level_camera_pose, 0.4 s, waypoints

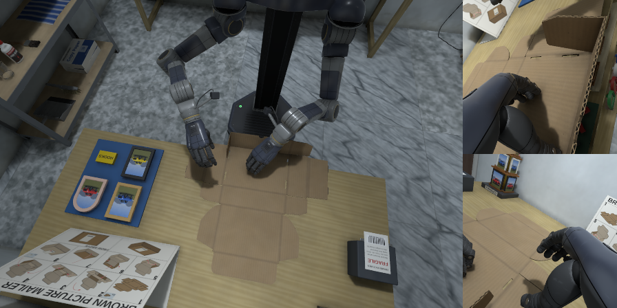R -84 740 310, 32 90 -30, 10 -35 -93, 68, tips 15 5 125, 21 88 125, 4 88 125, -12 89 122, -28 91 109. L 93 851 333, -1 100 -2, 81 2 58, 89, tips 15 5 124, 21 -98 125, 4 -99 126, -12 -99 122, -28 -99 105. Base. Camera 1668, -2 92 39, 100 2 0
R479685328532590470510465407068t500500500i500500500m500500500r500500500l500500500 L523713333499600498581502558089t500500500i500500500m500500500r500500500l500500500 B500500500

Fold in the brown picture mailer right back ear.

R469683310533586460530451418068t500501500m500499500r500499500l500499500 L523714334497599485581511557088t501499500m500500501r500499500l500499500 B500501500
